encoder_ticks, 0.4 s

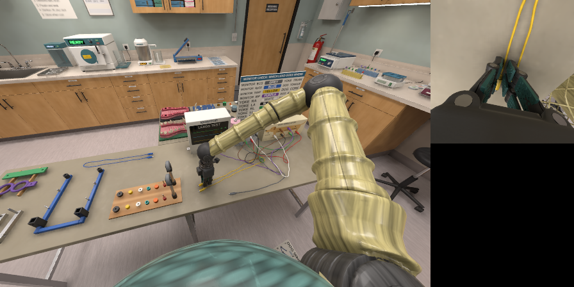R joints 108 36 49 122 -94 -54 -16, 582 -103 820, 0 4 -100, -99 -15 -1, 11. Torso joints 659. Base. Head -16 42. Camera 131 -24 1515, 71 -21 -67, -28 -96 0
3273,2455,2603,3442,984,1429,1862,11,659,0,0,2048,1865,2525

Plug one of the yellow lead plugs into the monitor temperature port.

3324,2491,2623,3453,1043,1394,1906,0,660,0,0,2048,1867,2525
